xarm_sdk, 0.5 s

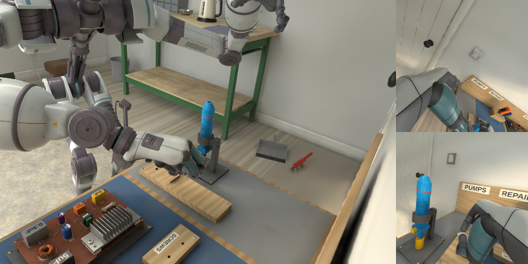R 828 -48 68, 15 55 -82, 84 36 40, 0, tips 24 42 133, 28 69 136, 9 55 83. L 667 301 401, 36 -84 -40, -83 -48 27, 119, tips 21 14 152, 30 -130 154, 6 -130 154. Camera 1217 -395 488, -64 58 -50, 64 77 8
right.set_servo_cartesian([828.4, -48.2, 68.0, 154.2, -23.9, 124.5])
right.set_gripper_position(0)
right.move_thumb(24.2, 42.3, 133.4)
right.move_index(27.5, 68.8, 135.7)
right.move_middle(8.8, 55.0, 83.1)
left.set_servo_cartesian([667.1, 300.7, 401.0, 146.1, -61.0, -29.5])
left.set_gripper_position(850)
left.move_thumb(21.4, 13.5, 151.9)
left.move_index(29.9, -129.6, 153.6)
left.move_middle(5.8, -130.1, 154.5)

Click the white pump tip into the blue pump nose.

right.set_servo_cartesian([793.6, -55.2, 70.3, 142.7, -0.9, 141.9])
right.move_thumb(25.2, 48.4, 130.3)
right.move_index(28.6, 62.8, 132.7)
right.move_middle(8.8, 55.3, 79.2)
left.set_servo_cartesian([666.8, 300.5, 401.1, 146.2, -61.0, -29.6])
